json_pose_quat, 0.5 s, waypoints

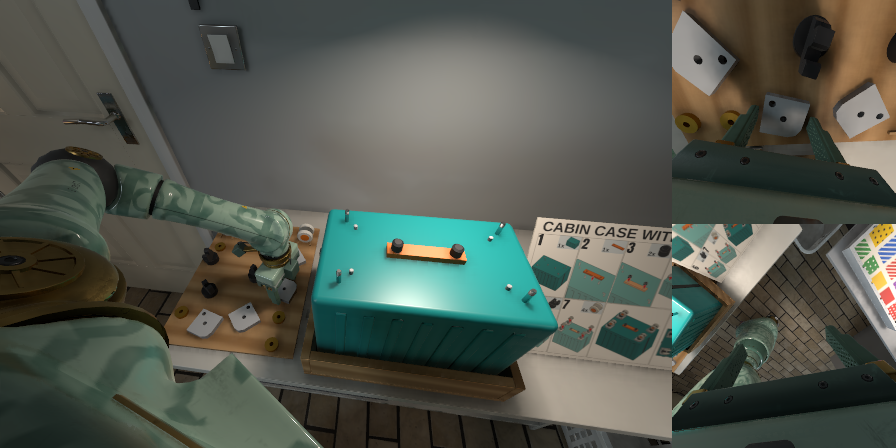R 415 -390 500, 0 0 -100, 0 -100 0, 110. L 355 381 27, 0 0 -100, 96 27 0, 68. Base. Head 38 45. Camera 143 50 623, 56 43 -71, 61 -79 0
{"right": {"position": [0.415, -0.390, 0.500], "rotation": [0.000, -1.000, 0.000, 0.000], "gripper": 0.110}, "left": {"position": [0.355, 0.381, 0.027], "rotation": [0.000, 0.605, 0.796, -0.001], "gripper": 0.068}, "base": [0.000, 0.000, 0.000], "head": [0.662, 0.786]}

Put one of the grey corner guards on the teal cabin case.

{"right": {"position": [0.415, -0.391, 0.500]}, "left": {"position": [0.354, 0.381, 0.023], "rotation": [0.001, 0.605, 0.796, 0.000], "gripper": 0.028}}
